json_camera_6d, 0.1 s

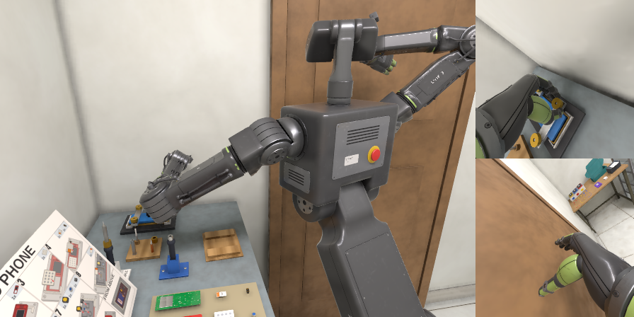R 516 -376 1066, 10 -17 98, 98 21 -6, 96, tips 15 -12 123, 21 106 124, 4 106 125, -13 107 122, -28 104 102. L -302 180 1124, 2 95 31, 93 9 -35, 22, tips 15 -30 124, 24 -65 126, 7 -67 125, -10 -40 66, -21 -39 59. Base. Camera 578, -2 -95 -32
{"right": {"position": [0.516, -0.376, 1.066], "rotation": [0.194, -0.962, -0.191, 0.976, 0.208, -0.060], "gripper": 0.096, "thumb": [0.015, -0.012, 0.123], "index": [0.021, 0.106, 0.124], "middle": [0.004, 0.106, 0.125], "ring": [-0.013, 0.107, 0.122], "little": [-0.028, 0.104, 0.102]}, "left": {"position": [-0.302, 0.180, 1.124], "rotation": [0.357, -0.293, 0.887, 0.934, 0.089, -0.346], "gripper": 0.022, "thumb": [0.015, -0.030, 0.124], "index": [0.024, -0.065, 0.126], "middle": [0.007, -0.067, 0.125], "ring": [-0.010, -0.040, 0.066], "little": [-0.021, -0.039, 0.059]}, "base": [0.000, 0.000, 0.000]}

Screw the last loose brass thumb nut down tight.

{"right": {"position": [0.516, -0.376, 1.064], "rotation": [0.193, -0.962, -0.191, 0.976, 0.208, -0.060], "gripper": 0.096, "thumb": [0.015, -0.012, 0.123], "index": [0.021, 0.106, 0.124], "middle": [0.004, 0.106, 0.125], "ring": [-0.013, 0.107, 0.122], "little": [-0.028, 0.104, 0.102]}, "left": {"position": [-0.302, 0.181, 1.124], "rotation": [0.674, -0.240, 0.699, 0.738, 0.193, -0.646], "gripper": 0.005, "thumb": [0.015, -0.040, 0.121], "index": [0.023, -0.059, 0.124], "middle": [0.006, -0.060, 0.123], "ring": [-0.010, -0.040, 0.063], "little": [-0.021, -0.039, 0.058]}, "base": [0.000, 0.000, 0.000]}
